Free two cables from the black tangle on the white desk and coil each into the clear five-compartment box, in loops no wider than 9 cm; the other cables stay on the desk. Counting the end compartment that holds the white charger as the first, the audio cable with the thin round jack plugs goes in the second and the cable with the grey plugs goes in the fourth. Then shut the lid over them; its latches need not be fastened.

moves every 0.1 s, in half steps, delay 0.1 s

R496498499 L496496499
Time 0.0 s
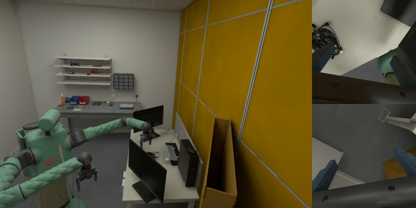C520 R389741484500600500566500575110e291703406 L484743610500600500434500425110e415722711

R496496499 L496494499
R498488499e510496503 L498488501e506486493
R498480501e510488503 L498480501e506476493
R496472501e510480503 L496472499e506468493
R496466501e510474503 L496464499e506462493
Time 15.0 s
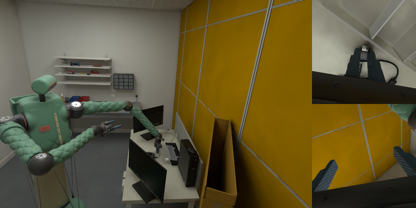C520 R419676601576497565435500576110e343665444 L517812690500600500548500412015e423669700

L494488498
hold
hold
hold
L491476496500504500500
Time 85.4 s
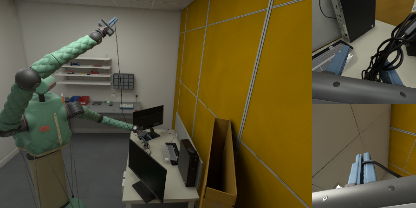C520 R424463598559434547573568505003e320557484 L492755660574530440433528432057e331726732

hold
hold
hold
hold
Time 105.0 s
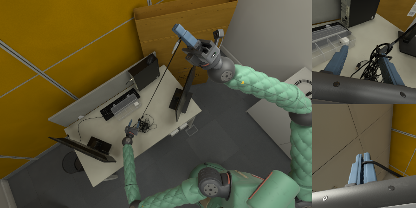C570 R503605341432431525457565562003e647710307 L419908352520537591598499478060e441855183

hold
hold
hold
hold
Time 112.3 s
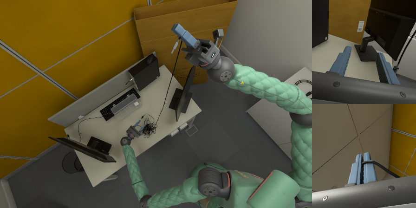C570 R503605341431431524457565562003e648708306 L438897345564504576577500436049e455880188

hold
hold
hold
hold
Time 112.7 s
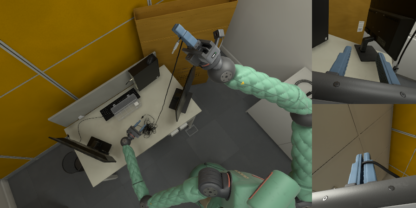C570 R503604341431431524457565562003e648708306 L438897345564504576577500436049e455880188

hold
hold
hold
hold
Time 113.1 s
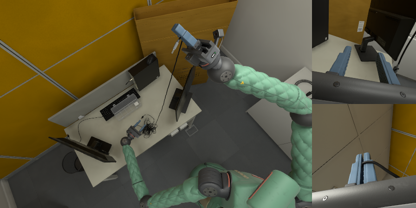C570 R503605341431431524457565562003e648708306 L438897345564504576577500436049e455880188

hold
hold
hold
hold
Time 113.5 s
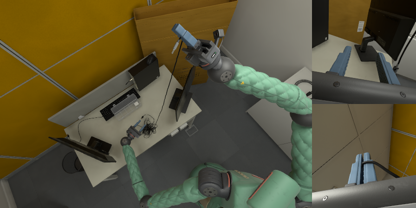C570 R503604341431431524457565562003e648708306 L438897345564504576577500436049e455880188

hold
hold
hold
hold
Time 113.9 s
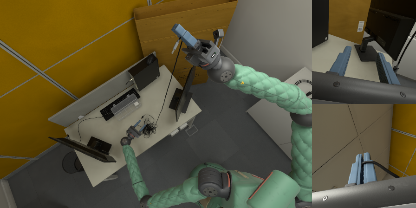C570 R503605341431431524457565562003e648708306 L438897345564504576577500436049e455880188

hold
hold
L491496462
L484494429500498500503
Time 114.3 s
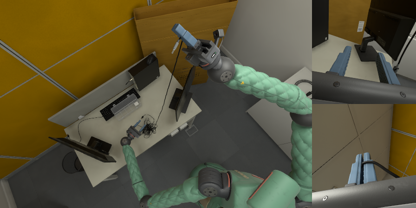C570 R503605341431431524457565562003e647708306 L438897344564504576576500436049e456880186

L507498432500490500500
L539502454501482501504e542510440
L564506474503474500500e526484432
L575508488501470499500e501450432
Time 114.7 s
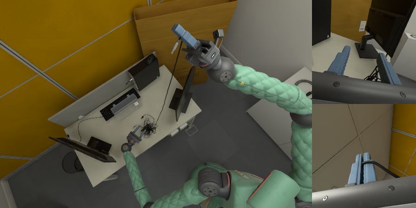C570 R503604340431431524457565563003e648708306 L441898332557504582582500443053e463879171

L579512495500470500500e492446446
L576512501500474500500e492460466
L562510512500484500503e493486496
L548506523e493508518
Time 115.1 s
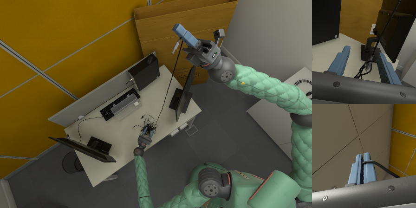C570 R503604341431431524457565562003e647709306 L456900332540503592592500460053e462870162

L535502533e488516534
L524500533
L514498520
L508496506500500500460
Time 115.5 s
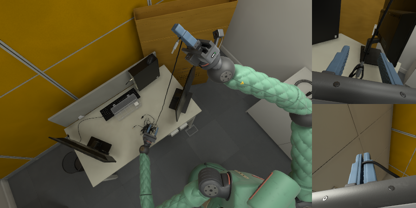C570 R503605341431431524457565562003e647709306 L464902339538503593593500462056e461872166

L503494497500500500460
L501494496500500500460
L500496497500500500460
L501498499500500500471
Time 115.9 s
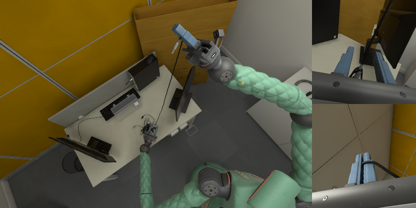C570 R503604341431431524457565562003e647709306 L464902340538504593593500462029e461872166

hold
hold
hold
hold
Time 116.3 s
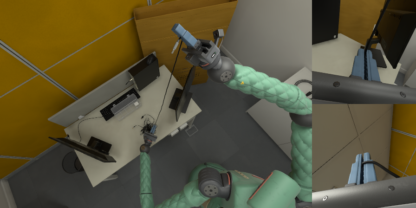C570 R503605341431431524457565562003e647709306 L464902340538504593593500462003e461872166

hold
hold
L501496496
hold
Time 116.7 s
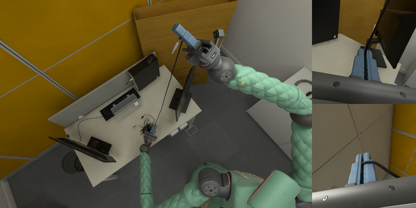C570 R503604341431431524457565562003e647709306 L464902340538504593593500462003e461872166

hold
hold
hold
R501518496497500497500 L476500512497500503500
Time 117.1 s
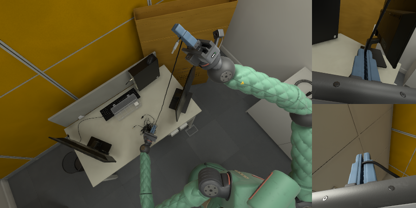C570 R503605341431431524457565562003e647709306 L464902339538504593593500462003e461872166

R499538499497500494500 L450504529493500504500e465494545
R497548503499500493500 L439506537490500504500e457486553
R494548503497500491500 L439508537489500506500e461488555
R494548500497500491500 L443506533489500506500e467490552
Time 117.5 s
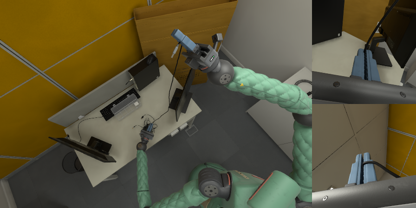C570 R502613342429435526460568561003e652709308 L454904346538510592593500462003e453869175

R497546497499500493500 L449504528489500506500e463480548
R499544496499500493500 L459504521480500508500e443444544
R497544497497500491500 L467506515470500512500e427408546
R497546497497500491500 L474508511463498516500e420382553
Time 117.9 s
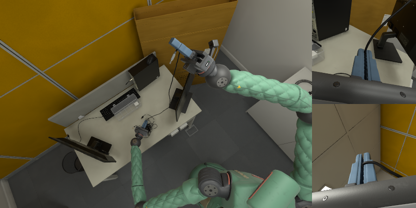C570 R500623343426439527463571560003e656709309 L444905351538520590592500461003e446863181

R497544500497500494500 L482510507460498516500e420366561
R500528500499500496500 L487508504462500515500e430368568
L489506503464500515500e442376573
L489504500467500515500e454386576
